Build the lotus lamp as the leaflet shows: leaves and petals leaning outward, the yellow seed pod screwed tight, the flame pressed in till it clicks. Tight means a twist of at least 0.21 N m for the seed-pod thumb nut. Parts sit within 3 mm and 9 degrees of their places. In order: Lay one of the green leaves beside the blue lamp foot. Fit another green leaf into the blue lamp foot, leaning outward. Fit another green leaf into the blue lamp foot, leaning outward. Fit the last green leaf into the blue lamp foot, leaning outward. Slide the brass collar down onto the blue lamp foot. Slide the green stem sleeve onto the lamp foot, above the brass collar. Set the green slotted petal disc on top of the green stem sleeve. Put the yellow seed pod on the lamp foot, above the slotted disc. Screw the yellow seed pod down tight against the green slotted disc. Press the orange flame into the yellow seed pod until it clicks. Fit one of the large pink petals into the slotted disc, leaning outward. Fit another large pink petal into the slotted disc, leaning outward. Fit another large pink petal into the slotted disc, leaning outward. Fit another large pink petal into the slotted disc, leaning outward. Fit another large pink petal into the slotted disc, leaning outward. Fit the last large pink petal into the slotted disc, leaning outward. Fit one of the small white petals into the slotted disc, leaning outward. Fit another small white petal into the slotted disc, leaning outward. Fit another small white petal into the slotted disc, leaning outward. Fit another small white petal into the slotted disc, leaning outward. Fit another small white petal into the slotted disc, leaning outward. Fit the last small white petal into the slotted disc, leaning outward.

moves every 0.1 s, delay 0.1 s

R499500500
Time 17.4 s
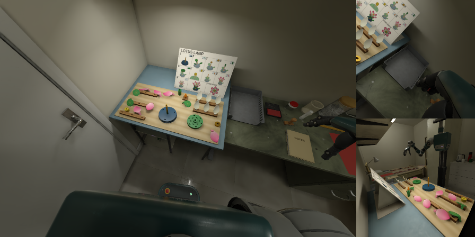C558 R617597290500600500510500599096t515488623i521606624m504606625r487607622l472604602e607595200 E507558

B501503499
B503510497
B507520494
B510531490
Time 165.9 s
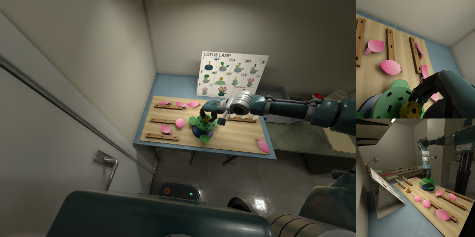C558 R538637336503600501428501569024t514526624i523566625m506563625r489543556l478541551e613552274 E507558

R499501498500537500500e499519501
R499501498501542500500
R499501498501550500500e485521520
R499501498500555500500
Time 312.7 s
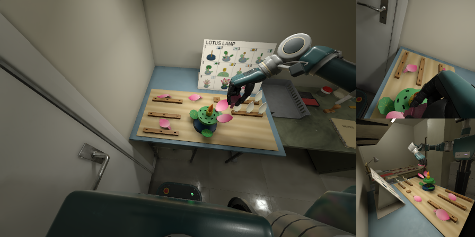C558 R554595328495596471401500516005t516533624i516559625m507545563r490543557l478542551e617547266 E507558

R473498500509453502500e474497540
R474499499509453503500
R475499499509453504500
R476500499508452506500e473497529
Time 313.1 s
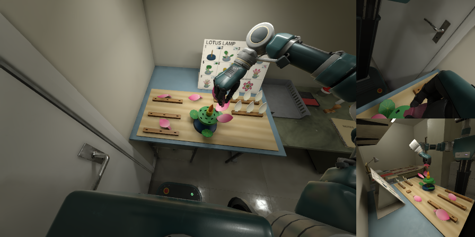C558 R544595329507599487414500448005t516533624i516559625m507545563r490543557l478542551e606545283 E507558

R477501499507452507500e472494527
R480504500506453507500t501508498e473499524
R483510500504453508500t500507498e475506521
R487516500502453509500t500509497i501491497r500500499e477502518
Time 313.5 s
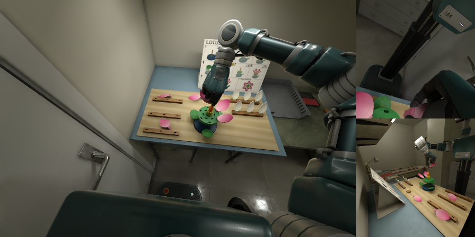C558 R535596330501600500469501405005t516533624i516559625m507545563r490543557l478542551e594544295 E507558

R490520500501454509500t500510497i501489496e478492515
R491526500501461508500t501512497i502488496m500500499e480495513
R490530500500470506500t501510497i502490496e485507510
R491532500500482503500t501508498i501491498e489516508
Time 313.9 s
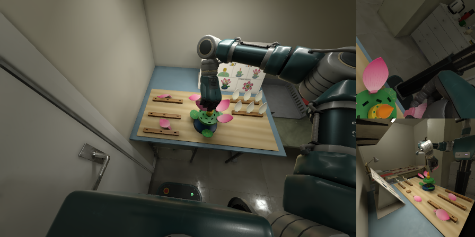C558 R531606330488599498529502404004t516533624i516559625m507545563r490543556l478542551e585544302 E507558

R494530500500491501500t501507498i501492498e492517506
R496522500i501493498m500500501e494512504
R498513499i501492497
Rt501507498i501493497
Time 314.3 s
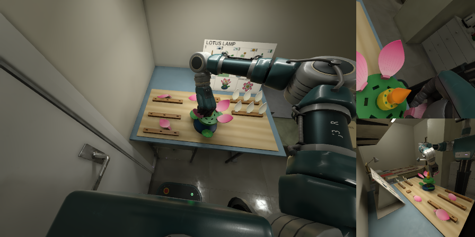C558 R528617330487599496541502409004t516533624i516559625m507545563r490543556l478542551e581549304 E507558

R499501499
Ri501493498
hold
R499500499500500501500
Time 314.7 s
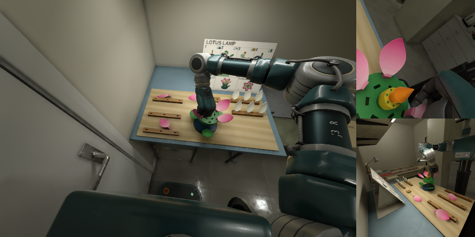C558 R528618330486599497541502409005t516533624i516560625m507545563r490543556l478542551e581550304 E507558

R500501499497500502500
R500503500495499504500
R500504500
R499504499
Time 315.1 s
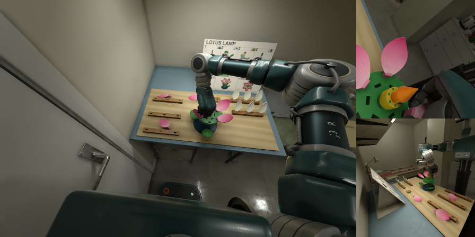C558 R529619330482598492542500409005t516533624i516560625m507545563r490543556l478542551e581551304 E507558

R499504499
R499504499
R499503499
hold
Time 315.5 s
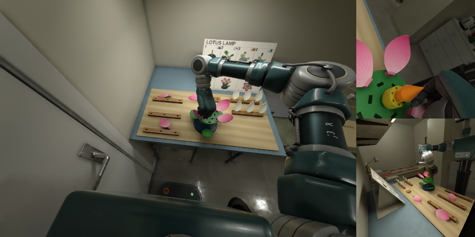C558 R529621330482598492542500409004t516533624i516560625m507545563r490543556l478542551e581553304 E507558

hold
hold
R499501499t500505499i501493498r500500501
R499504500t500504499i501494498m500499501r500499501l501499501
R499506500t500503499i501495499m500499502r500499502l501499502
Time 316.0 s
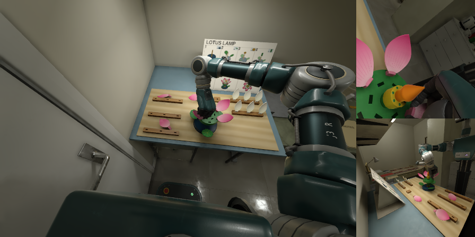C558 R529622330483598492542500409005t516533624i516560625m507545563r490543557l478542551e581553305 E507558

R499506499i501496499m500499503r500499502l501499503
R499504499t499503499m500500503r500499502
Rr500499502
hold
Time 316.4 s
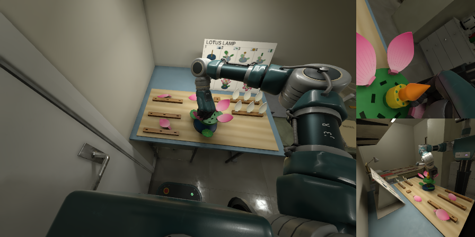C558 R529624330482598492542500409005t515532624i516560625m507544567r490542559l479540554e581554305 E507558

hold
Rt500502500i500498500
Rt501500500i500499500r500500499
Rt500499500i500501500
Rt500498500i500502500
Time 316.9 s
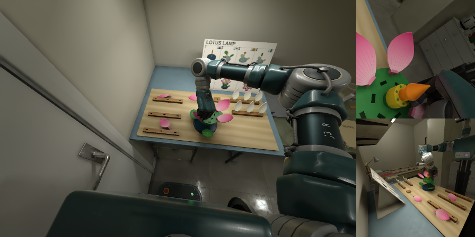C558 R529624330483598492542500409005t515532624i516560626m507544567r490541560l479540554e581554305 E507558

Rt500498500i500503500
Rt500497500i500504500
Rt500492500i500509500m500500502r500500502l500500502
Rt500491500i499510500r500500503
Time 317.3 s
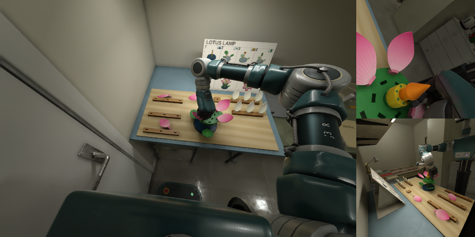C558 R529624330482598492542500409008t515530624i516562625m507544567r490541559l479540554e581554305 E507558

Rt500492500i499510500m500500502r500500504l500500503
Rt500495500m499500502
Rt500499500i499502500m499499505r500499504l500499503
Rt500506500i500497500m500499504r500499502
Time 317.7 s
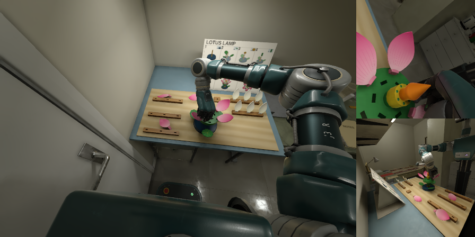C558 R529624330482598492542500409022t515521624i515572625m507544570r490541563l479540557e581554305 E507558

R500497500t500507500i500496500m501500500r500500499l500500499
R501494500m500500497r500500497
R501487504500505499500i500497500r500500497l501500497
R499481508500512499500t500497500i500500501m499500502r500500502l500500501
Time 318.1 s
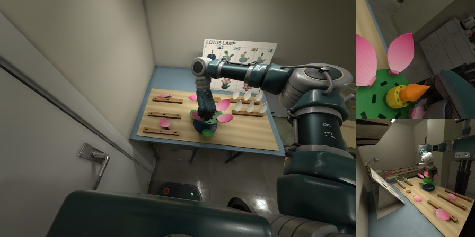C558 R529623331482598492542500409014t515527624i515569625m507543571r490540564l478540558e581554304 E507558

R493478515502522498500m500500502r500500502l500499503
R485480521503532497500i500501500m500500502l500499502e495489502
R477485526503540496500m500501502r500500501l501500501e491489504
R472490528503545495500e490495505
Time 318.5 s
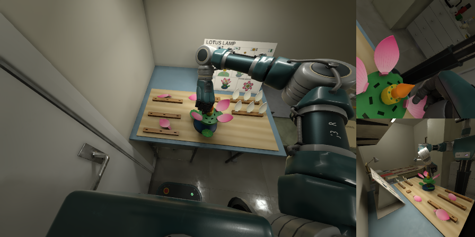C558 R527614337484599499512501401017t515525624i515570626m506543572r490540565l478539559e580550305 E507558

R470495530503548495500e491501505
R468498531502549495500e489501506
R468500532501548495500e486497506
R467500533501548494500e484495506
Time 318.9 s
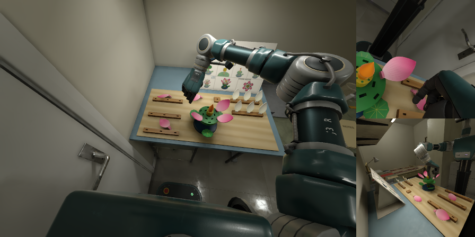C558 R515613351496599509446506416017t515524624i515570625m506544574r490540566l479539559e576550307 E507558

R467500533500548494500e481494507
R467499533499548495500e477491508
R468500534498548495500
R469499534498549495500
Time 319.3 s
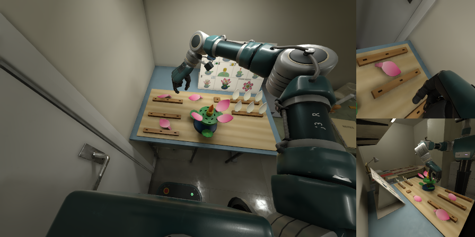C558 R502612365511599505405512470018t515524624i515570625m506544574r490540566l479539559e567546310 E507558

R469501534497549496500e464492507
R470503533497548497500e458493507
R473509530496548498500e457498505
R477516526496548499500e464511503
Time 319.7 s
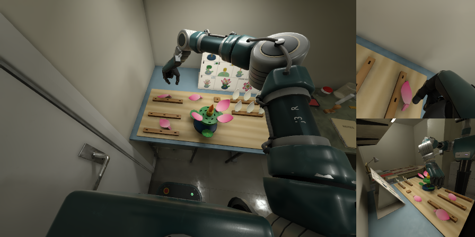C558 R490613379515598488410519539018t515524624i515570625m506544574r490540566l479539559e552542313 E507558

R482526521497548500500e471525504
R486535517497547500500e473534502
R490537513497541501500
R492534509498532501500e475536498
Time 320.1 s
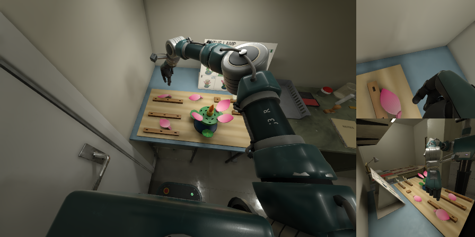C558 R482623389502597475456523587018t515524624i515570625m506544574r490540566l479539559e539551315 E507558

R495527505499522500500e479531497
R498519501499512500500e486522496
R499509499
hold
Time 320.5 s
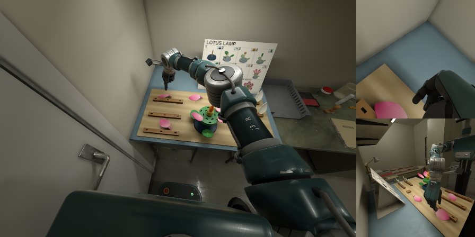C558 R479634392491596473487526596018t515524624i515570625m506544574r490540566l479539559e531562313 E507558

hold
hold
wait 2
R501499497
hold
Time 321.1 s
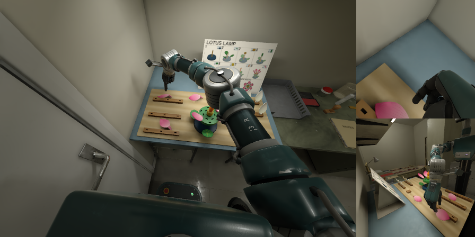C558 R479635392491596473488526596018t515524624i515570625m506544574r490540566l479539559e531563313 E507558

R501500498
R500500498
hold
R500500498
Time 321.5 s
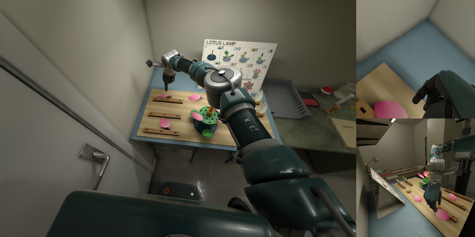C558 R479635392491596473488526596018t515524624i515570625m506544574r490540566l479539559e531562313 E507558

R504504497501501499500
R508510495e511510499
R512516494502502500500e517516500
R514521494502502500500e517519498
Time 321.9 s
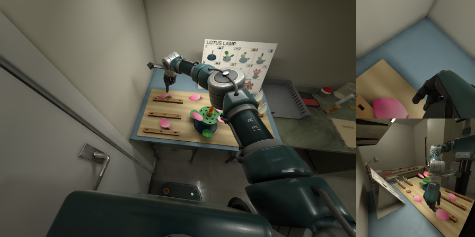C558 R482638391492596474489525596018t515524624i515570625m506544574r490540566l479539559e534564314 E507558

R509521493e510519497
R502518494e502519496
R499512495e498514497
R499506497e497509498
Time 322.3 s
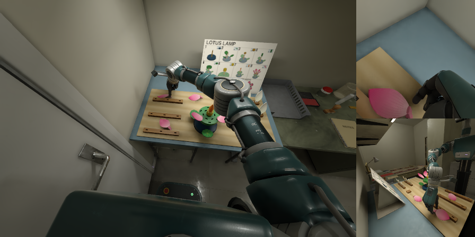C558 R485646389491597475490524597018t515524624i515570625m506544574r490540566l479539559e540571313 E507558

R499502498e496505499
hold
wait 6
R498499498t500504500i500495500
hold
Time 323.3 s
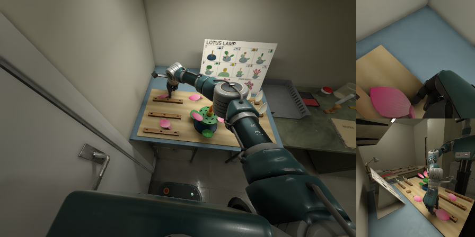C558 R484648389491597475490524597018t515524624i515570625m506544574r490540566l479539559e539573312 E507558

Rt500504500i500495500
Rt500504500i500495500
Ri500495500
Rt500503500i500495500
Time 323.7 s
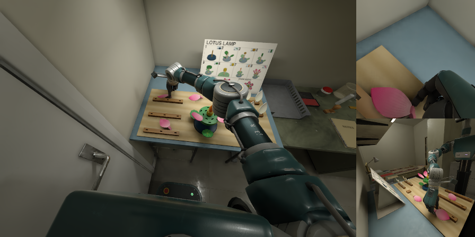C558 R484648389491597475490524597010t515529624i515564626m506544574r490540566l479539559e539573312 E507558

Rt500503500i501495500
Rt500504500i500499500
R499498498t500504499i501495498
R499494498t500508497i501490496m500500497r500500497l500500498
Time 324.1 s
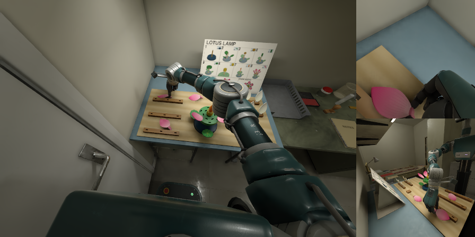C558 R484648389491597475490524597006t515531624i516561626m506544574r490540566l479539559e539573312 E507558

R500487499t501511496i502487495
R500474499i502489496m500500497r500500497l500500497
R500462498t501507498i501494498m500500497r500500497
R501450498i501494499m500500497l501501498
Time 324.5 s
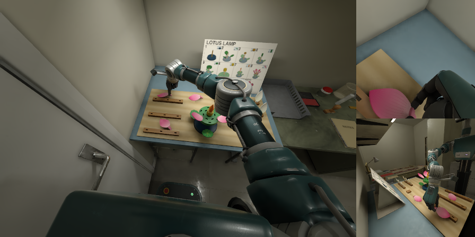C558 R484642389491597476490524597004t515532624i516558625m506544571r490540563l479539557e541570313 E507558

R503443497499499499500t502508498m500500497r500500497l501501498
R508438495499497499500i501493498m500500497l500501498
R513438494498495499500t501510498i501491497m500500497r499500497l500500498
R518439493497494500500t501511497i501489496m500500497r499501498l500500498
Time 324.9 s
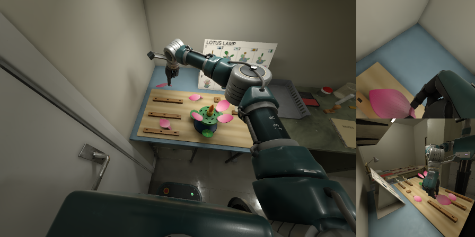C558 R486619388493597475489524596005t515532624i516559625m506544568r491540559l479540554e548558314 E507558

R520440491496493500500t501513496i502488496m500500497l500501498e516472497
R524442489496491499500t502515495i502487495m500500497r500501499e517471495
R527446488496490499500t502516494i503485494r500501499l500501499e517476494
R534457485496487500500t502516495r500501499e523485493
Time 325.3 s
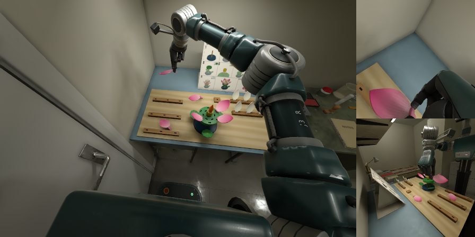C558 R495594385496595471479528594004t515532624i516558625m506545564r490541557l478541552e557546313 E507558

R541469481495484501500r500501499e530490490
R549483476495481502500r500501499l500500499
R553492472496479503500
R555498469497478504500
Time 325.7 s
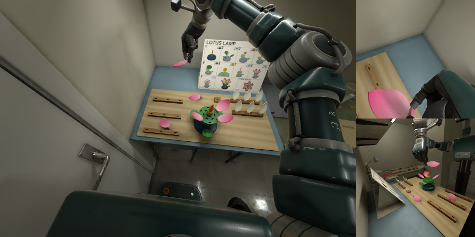C558 R513579377502594465458533585004t515532624i517558625m506545563r490542556l478542551e571541308 E507558

R555500467498477505500
R554501465500477506500e545512472
R552501463501477507500e544511467
R551501460504476509500
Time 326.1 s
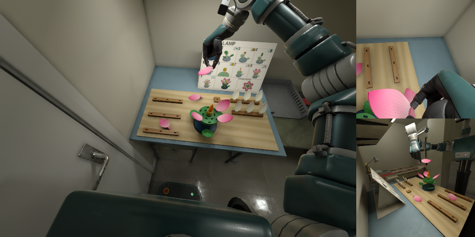C558 R536578364507594465431530566004t515532624i517558625m506545563r490542556l478542551e591546298 E507558

R550502459506476510500
R548506458508477511500
R543513459509479511500
R535527464510482510500t503516495m500501500
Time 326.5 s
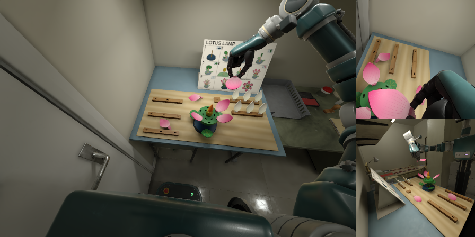C558 R558579348504597477409513540004t515532624i517558625m506545563r490542556l478542551e608553280 E507558

R527540471509485508500
R519552478507489506500t503514496i501488496r500501500e515517464
R513559483506492505500t503509498i500494498e510515472
R509562486505494504500t502507498i500495499e506516478
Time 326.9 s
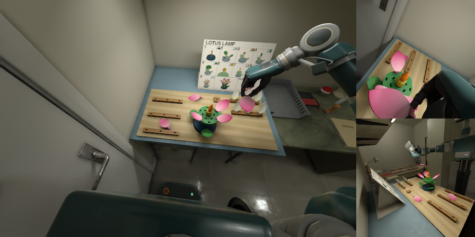C558 R570595336496599491402497519004t516532624i517558625m506545563r490543556l478542551e618561263 E507558

R508563489505495503500e503516484
R506563492504496502500l501500501e500517491
R503561494503498502500t500506498i501493497m500499501e498518496
R499555498
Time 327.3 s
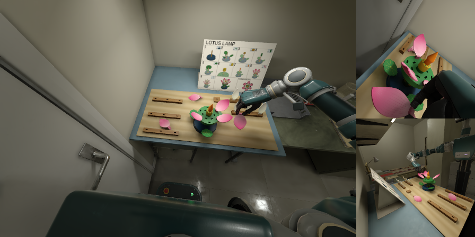C558 R574622332491600497401491511005t517533624i516560626m506545563r490543556l478542551e620568256 E507558

R496547501t500508498i501491497
R494537504t500511497i501491497m500500499
R493527504t501512497i502489497
R494517503t501507498i501494498
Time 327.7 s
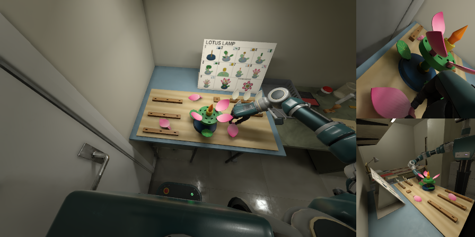C558 R573643332490599498401490510004t516532624i516559625m507544563r490543556l479542551e617576258 E507558

R496509502
Rm500500501
hold
R498499499
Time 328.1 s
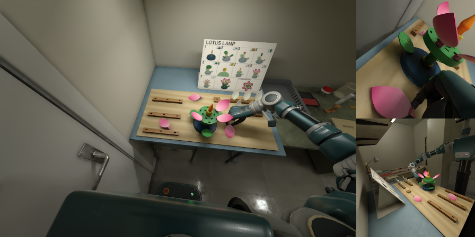C558 R572648333490599498401490510005t516532624i516559625m507545563r490543556l479542551e616578259 E507558

hold
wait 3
R499500500
hold
hold
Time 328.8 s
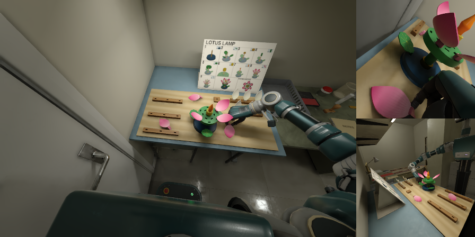C558 R572648334490599498401490510005t516532624i516559625m507545564r490543556l479542551e615578259 E507558

Rt500505499i501495499
Rt500502500i500498500
Rt500499500i500501500
Rt500499500
Rt500498500i500502500
R498499499t500498500i500503500
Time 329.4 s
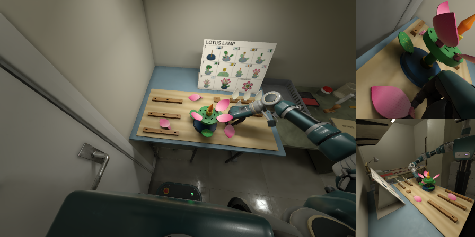C558 R572648334490599498401490510007t516531624i516560625m507545564r490543556l479542551e615578260 E507558

Rt500494500i500507500m500500502r500499501l500499501
R499499499t499495500i499507500m500498504r500500503l500498504
Rm500498505r500499504l500499503
Rm500499507l501498503
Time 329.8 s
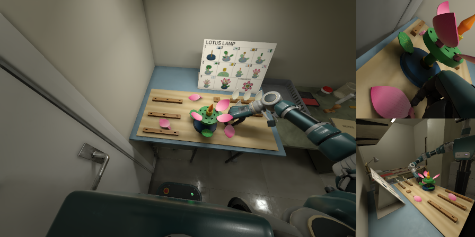C558 R571648334490599498401490510015t516526624i516567625m507544566r490543558l478541553e615578260 E507558

Rr500497504l501499504
R499499499m500501504r500498504
R499498499r500499504l500500503
R499494500
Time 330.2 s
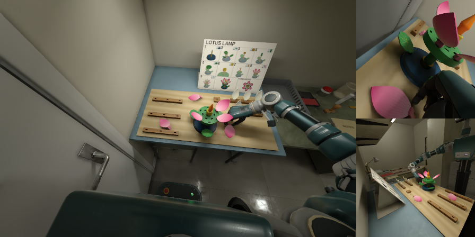C558 R571648334490599498401490510016t516525624i515569625m507543573r490540563l479539558e615578259 E507558

R500490501500501500500m499500501r500500502l500500501
R501486501499507500500
R501484500497515501500m500500501
R500486497494527502500e510486482
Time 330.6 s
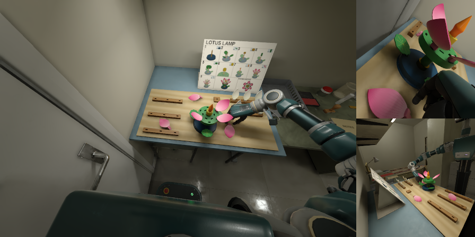C558 R572644334490599498402490514016t516525624i515569625m506543574r490540566l479539559e616577258 E507558

R499491495492537503500
R499494493492543504500
R498497491492545505500
R498498492493540506500
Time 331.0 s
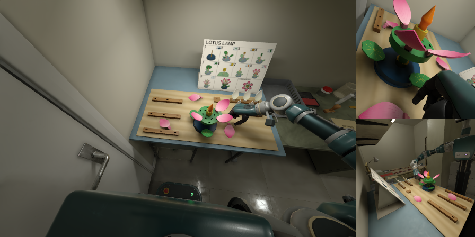C558 R572640333484598494421491561016t515525624i515569625m506543574r490540566l479539559e621571248 E507558

R498498493495534506500
R498498494496531506500
R498498494497528506500
R498499494498525505500
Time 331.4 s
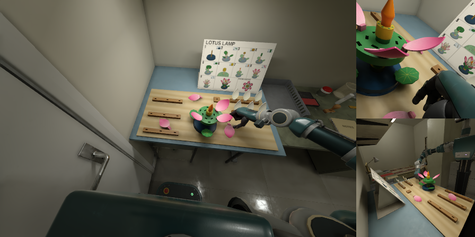C558 R571639330472596497464493593016t515525624i515569625m507543574r490540566l479539559e624565239 E507558

R498499494499524505500
R498499494499524505500
R498499494499525505500e500503489
R498499494500526505500e500506488
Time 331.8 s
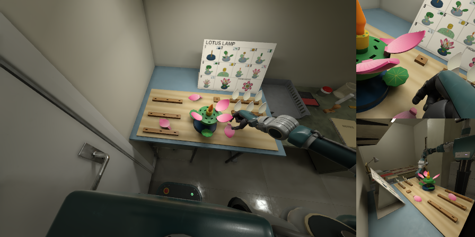C558 R571639328465594506499494600016t515525624i515569625m507543574r490540566l479539559e624563234 E507558

R499499494501526506500e499507490
R498498494501528506500e499509493
R497498492502534507500e497515497
R496497491504540508500
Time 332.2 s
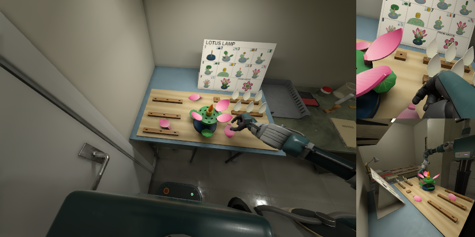C558 R570639326462591519538496593016t515525624i515569625m507543574r490540566l479539559e624566231 E507558

R496497489506544508500
R495498489507547507500
R494499489508547506500
R493501489508546504500
